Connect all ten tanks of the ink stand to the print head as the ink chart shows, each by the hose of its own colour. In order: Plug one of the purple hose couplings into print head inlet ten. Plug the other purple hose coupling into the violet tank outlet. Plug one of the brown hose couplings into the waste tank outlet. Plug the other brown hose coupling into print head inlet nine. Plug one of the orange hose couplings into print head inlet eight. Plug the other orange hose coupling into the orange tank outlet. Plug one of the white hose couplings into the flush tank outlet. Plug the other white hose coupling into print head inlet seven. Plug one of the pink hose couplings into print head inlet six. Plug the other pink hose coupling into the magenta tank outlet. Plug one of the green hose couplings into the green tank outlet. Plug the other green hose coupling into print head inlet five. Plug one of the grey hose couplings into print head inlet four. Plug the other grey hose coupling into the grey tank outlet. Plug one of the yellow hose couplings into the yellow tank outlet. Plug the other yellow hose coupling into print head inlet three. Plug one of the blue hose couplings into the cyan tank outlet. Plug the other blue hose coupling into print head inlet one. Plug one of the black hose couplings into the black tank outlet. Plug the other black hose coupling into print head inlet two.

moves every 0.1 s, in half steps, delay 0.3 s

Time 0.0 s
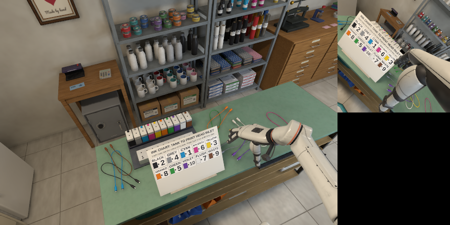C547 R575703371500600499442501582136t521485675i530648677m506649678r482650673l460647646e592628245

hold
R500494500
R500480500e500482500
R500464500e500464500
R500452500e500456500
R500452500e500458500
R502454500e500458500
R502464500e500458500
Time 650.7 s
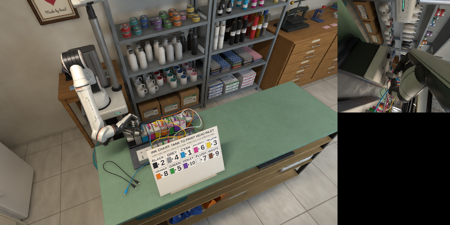C547 R440747447585552504495500600000t522552655i526579658m509564588r485561579l468560572e368624467

hold
R498504499t506522488i505477485m500500502r500500501l501499501
R498498499t504509494i502492492m500498507r500499502l502498505
R496496500t503493500i499509497m500498512r500497508l502497510
R493492500501500498500t502487501i498515498m500498513r500497512l501498507
R486482501t501484503i498516500m500500511
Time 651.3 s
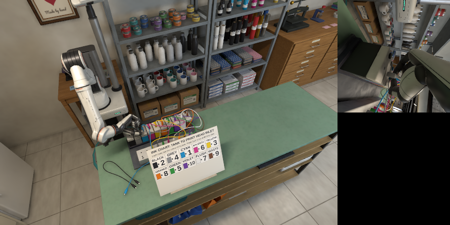C547 R440748447585553504495500600000t522552655i526579658m509564589r485561579l468559572e368625467

R481470500t501487500i499509501m500501509r500499507l500500502
R481456500t500497498i500502500m500500504r500500503l500500502
R483446501t500502498m500500501l501500502
R486426501i500498500m500500499l501500502
R487408502m500500499l501500502
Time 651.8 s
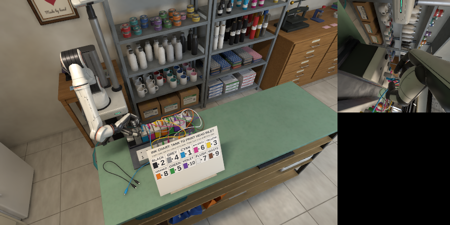C547 R438744447585552504495499600020t525537656i524595656m509562605r486557592l469556581e366623469

R489396503i500499500m500500499
R492396502l501499501
R496410500
R498434499
R500466500
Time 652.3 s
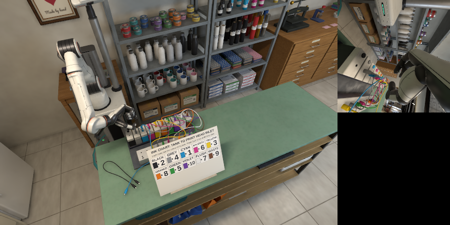C547 R434723447585553504496500600017t525539654i524594656m509562606r486557594l470556584e360615484

R500488500
hold
hold
R482496484498500499500
R462492467493500503500
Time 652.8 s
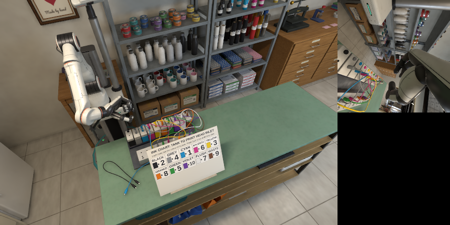C547 R434709447585553504495500600017t525539654i524594656m509562605r486557594l470555584e357613493

R448490451481498512500
R441488443467496520500
R443490439458492526500
R449492438455486531500
R459498437456484534500
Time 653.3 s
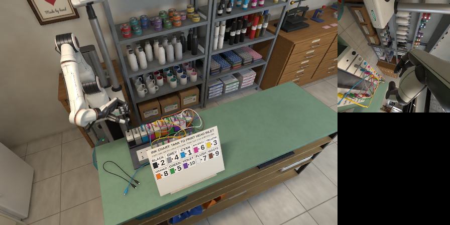C547 R427708440583555501495506600017t525539654i524594656m509562605r486557594l470555584e356612492

R464500436457482535500
R469504436459480536500
R473506437459478536500
R479510435462476535500
R482514435462476535500
